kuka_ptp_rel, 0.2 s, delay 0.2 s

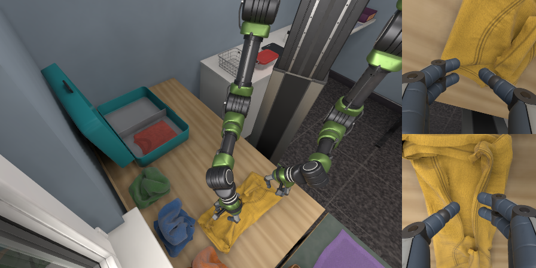R joints -12 18 73 34 -73 114, 588 -61 78, 0 -3 -100, -30 -95 3, 24, tips 0 -22 146, 12 20 147, -12 20 147. L joints -10 -10 105 43 -92 97, 381 88 77, -2 -5 -100, -10 -99 5, 26, tips 0 22 146, 12 -21 147, -12 -21 147. Torso joints 718. Base. Camera 909 -42 942, -58 -27 -77, -46 89 3

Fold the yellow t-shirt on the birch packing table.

R: PTP_REL {A1 -0.88, A2 -3.16, A3 5.09, A4 1.40, A5 -5.33, A6 -3.86}
R: GRIP(27.4)
L: PTP_REL {A1 -0.17, A2 -1.42, A3 1.64, A4 -1.79, A5 3.46, A6 4.42}
L: GRIP(27.7)
